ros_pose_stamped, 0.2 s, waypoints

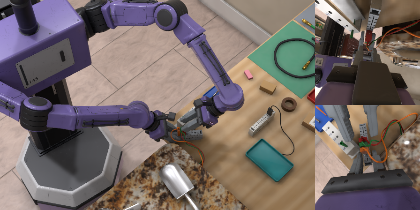R 504 279 38, 29 54 -79, 88 -47 0, 29. L 523 312 109, -32 -64 -70, 89 -46 0, 26. Camera 1248 -274 1701, -45 29 -84, 56 83 -1
right_pose: {position: {x: 0.5036, y: 0.2790, z: 0.0377}, orientation: {x: -0.810, y: -0.489, z: -0.278, w: 0.167}}
right_gripper: {position: 0.0294}
left_pose: {position: {x: 0.5229, y: 0.3116, z: 0.1092}, orientation: {x: 0.787, y: 0.481, z: -0.330, w: 0.202}}
left_gripper: {position: 0.0259}

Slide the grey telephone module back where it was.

right_pose: {position: {x: 0.4972, y: 0.2701, z: 0.0535}, orientation: {x: -0.809, y: -0.489, z: -0.279, w: 0.167}}
right_gripper: {position: 0.0344}
left_pose: {position: {x: 0.5309, y: 0.3292, z: 0.1259}, orientation: {x: 0.805, y: 0.491, z: -0.284, w: 0.176}}
left_gripper: {position: 0.0289}
